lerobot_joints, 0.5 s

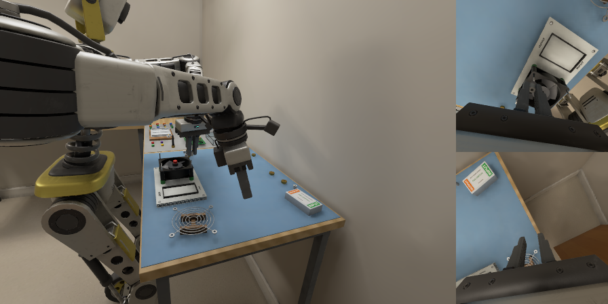R joints 106 85 -113 129 -108 75 60, 373 -352 153, 28 -7 -96, -24 -97 0, 25. L joints 98 4 -106 106 -83 81 26, 306 -23 127, -4 15 -99, -96 -27 0, 11. Torso joints 430. Base. Camera 190 -723 399, 32 88 -36, 94 -33 5
{"right_j1.pos": 105.5, "right_j2.pos": 85.5, "right_j3.pos": -112.7, "right_j4.pos": 128.7, "right_j5.pos": -108.4, "right_j6.pos": 74.9, "right_j7.pos": 59.9, "right_grip.pos": 22, "left_j1.pos": 97.8, "left_j2.pos": 3.5, "left_j3.pos": -106.1, "left_j4.pos": 105.9, "left_j5.pos": -82.6, "left_j6.pos": 80.7, "left_j7.pos": 25.6, "left_grip.pos": 10, "t1.pos": 430.4, "forward.pos": 0.0, "left.pos": 0.0, "turn_left.pos": 0.0}

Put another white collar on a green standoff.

{"right_j1.pos": 105.5, "right_j2.pos": 85.5, "right_j3.pos": -112.7, "right_j4.pos": 128.7, "right_j5.pos": -108.4, "right_j6.pos": 74.9, "right_j7.pos": 59.8, "right_grip.pos": 22, "left_j1.pos": 97.1, "left_j2.pos": 3.3, "left_j3.pos": -106.8, "left_j4.pos": 105.7, "left_j5.pos": -83.4, "left_j6.pos": 80.1, "left_j7.pos": 25.8, "left_grip.pos": 0, "t1.pos": 430.4, "forward.pos": 0.0, "left.pos": 0.0, "turn_left.pos": 0.0}
